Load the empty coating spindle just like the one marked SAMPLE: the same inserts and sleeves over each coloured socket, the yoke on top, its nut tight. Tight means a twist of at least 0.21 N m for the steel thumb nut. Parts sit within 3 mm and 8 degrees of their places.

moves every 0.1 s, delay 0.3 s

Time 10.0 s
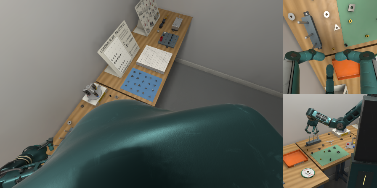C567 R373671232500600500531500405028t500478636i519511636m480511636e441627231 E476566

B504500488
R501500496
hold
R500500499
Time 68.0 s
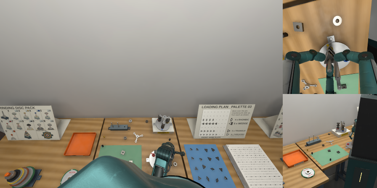C547 R539705294500600500431500428024t500479636i517510636m482510636e502652221 E550546

R470476518500497500500
R461486524500496500500
R456494526499496501500
R455496526499496501500
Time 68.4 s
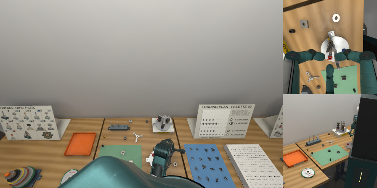C547 R536694296500600500431501428027t500478636i519511636m481511636e504652222 E550546

R455497526500495501500
R455498526500495501500
R455499526500496501500
R455499526500496500500
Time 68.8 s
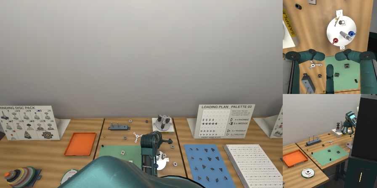C547 R518690307501600500435500424028t500478637i520511637m481511637e508653231 E550546

R455499526500496500500
R455500526500496501500
R455501526500495501500
R455501526500495501500
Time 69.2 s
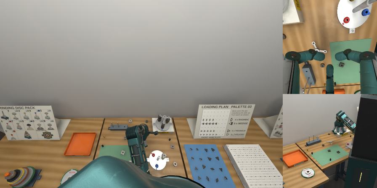C547 R499689319501600500440500420028t500478637i520511637m481511637e505653245 E550546

R455501526501496501500
R456501526501496501500
R455502526500495500500
R455502526500496500500
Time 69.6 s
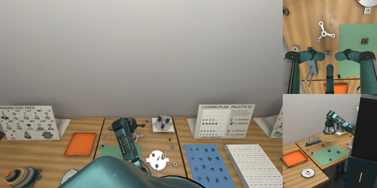C547 R480690331501600499446500416028t500478637i520511637m481511637e497649259 E550546

R455503526501496501500
R457504525501496501500
R460505523501496501500
R466506520501496501500
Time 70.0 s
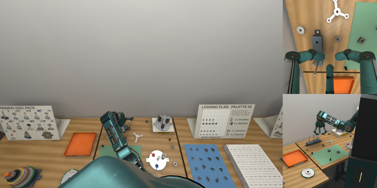C547 R461691343501600499451500413028t500478637i520511637m481511637e486642272 E550546

R478508513
R488508507
R496506502
hold
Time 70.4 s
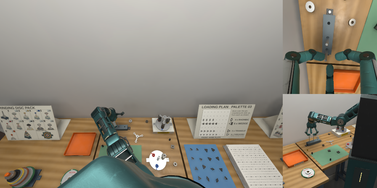C547 R444693353500600500456500410028t500478637i520511637m481511637e474629283 E550546

R501500500500500500500
hold
hold
R501511500t500503500i497498500m503498500
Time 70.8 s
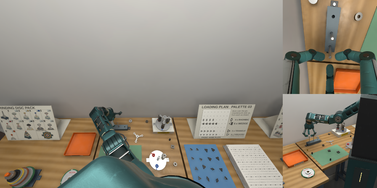C547 R441695355500600500457500410028t500478637i520511637m481511637e471625286 E550546

R501520499t500505500i495497500m505497500
R500518499t500505500
R500511500t500504500i495497500m505497500
R500505500t500504500i495497500m505497500
